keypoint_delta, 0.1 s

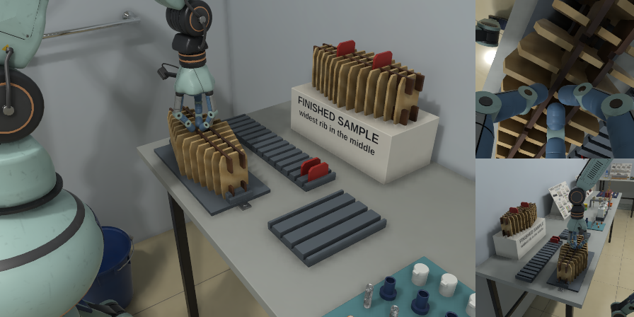R -118 445 904, -2 100 0, 87 2 50, 11, tips 0 -16 146, 11 6 145, -9 7 145. Base. Camera 579, -3 52 86, 100 5 0

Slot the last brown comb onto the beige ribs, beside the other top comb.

R500500500496500498504500502t500500501i503501501m496501502
